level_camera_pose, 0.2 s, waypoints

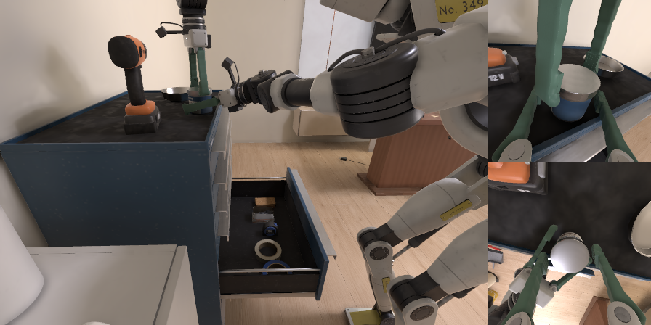R -144 124 775, 0 100 0, -44 0 90, 94. L -148 178 776, -85 29 44, 46 0 89, 108. Camera 798, 0 45 89, 100 0 0
R464531444500600500456500590094 L463545444415529544546500589108

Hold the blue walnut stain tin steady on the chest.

L463544444415529545547500588068
